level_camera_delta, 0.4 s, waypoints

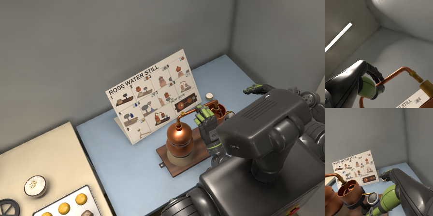R 283 1053 771, -82 56 -15, -23 -7 97, 96, tips 15 -12 123, 21 104 125, 4 106 125, -12 107 121, -28 104 102. L 57 973 689, -49 3 87, -9 99 -8, 6, tips 15 -34 124, 23 -55 125, 6 -55 125, -10 -43 56, -22 -41 51. Base. Camera 1274, -7 81 59, 100 9 0

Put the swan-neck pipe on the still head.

R500500500t500501500i500501500m500500500l500499501 L500516500500500500494t502478492i498511495m500508496r500500500l500500500 B500500500
